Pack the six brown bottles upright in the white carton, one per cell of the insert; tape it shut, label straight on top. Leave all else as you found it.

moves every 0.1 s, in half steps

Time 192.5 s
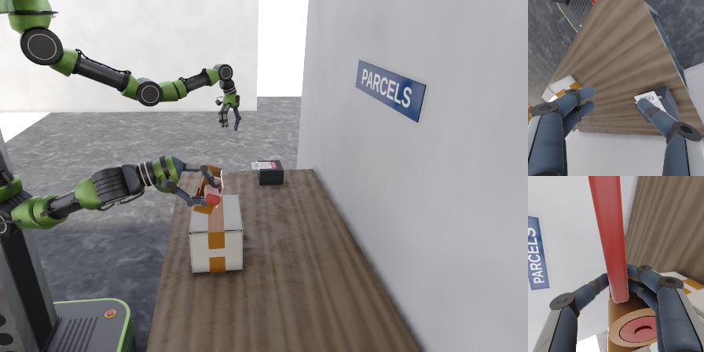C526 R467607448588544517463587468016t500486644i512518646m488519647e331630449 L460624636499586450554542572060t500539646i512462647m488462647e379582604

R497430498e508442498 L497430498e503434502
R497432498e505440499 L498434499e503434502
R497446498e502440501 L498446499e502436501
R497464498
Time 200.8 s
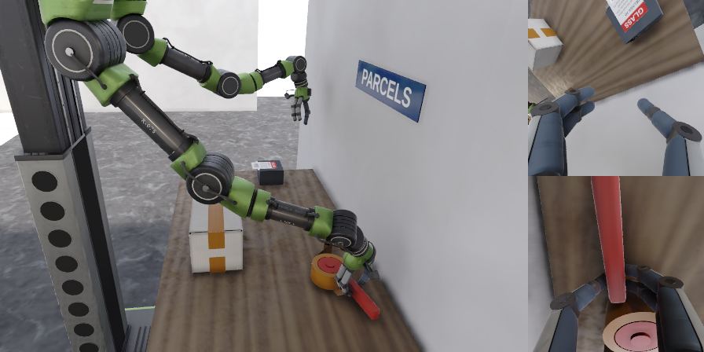C526 R566680443500600504408502461016t500484646i512517646m488517645e468595438 L539613629499586450555542572060t500539646i512462647m488462647e458570597

Rt500507498i500495499m500494499 Lt500488500i500512500m500512500
Rt500499500i500501500m500501500 Lt500488500i500512500m500512500
Rt500498500i500502500m500502500 Lt500488500i500512500m500512500
Rt500497500i500503500m500503500 Lt500494499i500505499m500505499
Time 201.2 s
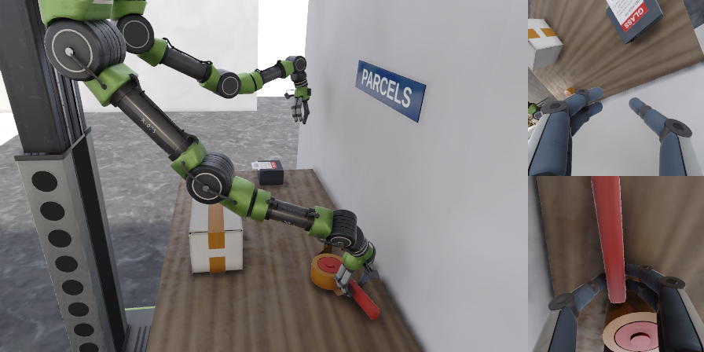C526 R566680443500600504408502461021t500482646i512519646m488519646e468594438 L539613629499586450555542572033t500526646i512475647m488475647e458570597

Rt500496500i500504500m500504500 Lt500497500i500504500m500504500
Rt500485499i500512500m500512500 Lt500494498i500506498m500506498
R497496501498500499500t500485500i500512501m500513501 Lt500487496i500510497m500510497
Rt500489500m500509501 Lt500500501i500501500m500500501
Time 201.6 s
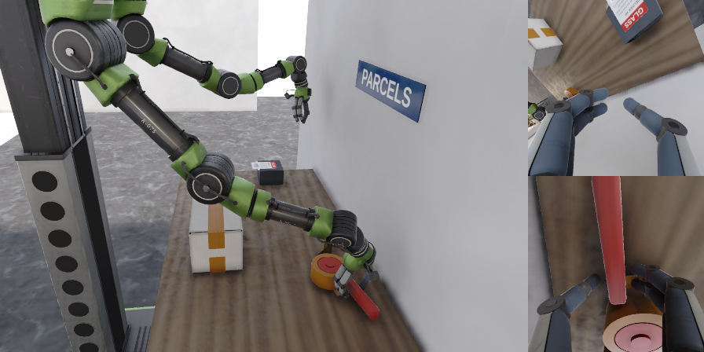C526 R566681443500600504408502462041t500470646i512528646m488528646e468594438 L539613629499586450555542572021t500519644i512481645m488481645e458570597

Rt500496500 Li500497501m500497501
Ri500502500 Lt500507502
Rm500501500 Lt500503500
R497494498 L495500497500498500500
R497476498 L481506493497492498500
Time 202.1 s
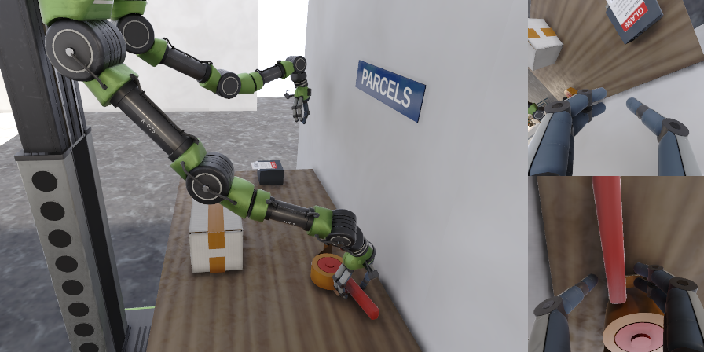C526 R566681443500600503408502461050t500466646i512533647m488532647e468595438 L539613629499586450554542572028t500523645i512479646m488478646e458570597

R497452498 L462516489492482498500
R497420498 L433530483486466496500
R496400500 L408540478481454496500
R496402500 L384554473475440495500
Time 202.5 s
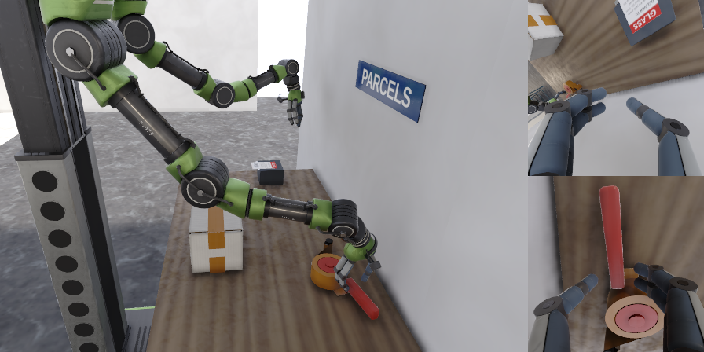C526 R566671443501600503408502461050t500466646i512533647m488533647e464598439 L532617626508584446544546577028t500523645i512478646m488478646e450582594

R496418500 L368562468471430494500
R497446498 L360570466468424495500
R498470499 L361574464466420494500
L368576468464418495500
